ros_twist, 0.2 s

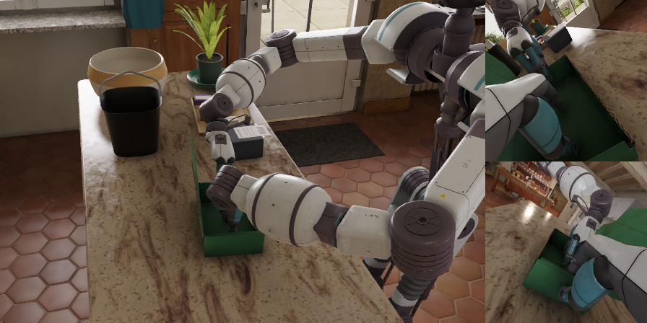R 609 -122 52, 7 33 -94, 22 92 33, 0, tips 22 44 152, 25 70 153, 9 55 83. L 635 23 23, 1 0 -100, 18 98 0, 39, tips 22 -17 154, 21 -98 155, 9 -55 93. Base. Camera 947 1042 938, -27 -79 -55, -95 30 3

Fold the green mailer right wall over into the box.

right_twist: {linear: {x: -0.002, y: 0.000, z: -0.039}, angular: {x: 0.00, y: 0.00, z: 0.00}}
right_gripper: {position: 0.000}
right_thumb: {thumb_x: 0.001, thumb_y: 0.014, thumb_z: -0.007}
right_index: {index_x: 0.001, index_y: -0.013, index_z: -0.003}
right_middle: {middle_x: 0.000, middle_y: 0.000, middle_z: -0.006}
left_twist: {linear: {x: 0.000, y: 0.000, z: 0.000}, angular: {x: 0.00, y: 0.00, z: 0.00}}
left_gripper: {position: 0.040}
left_thumb: {thumb_x: 0.000, thumb_y: 0.000, thumb_z: 0.000}
left_index: {index_x: 0.000, index_y: 0.000, index_z: 0.000}
left_middle: {middle_x: 0.000, middle_y: 0.000, middle_z: 0.000}
cmd_vel: {linear: {x: 0.000, y: 0.000}, angular: {z: 0.00}}
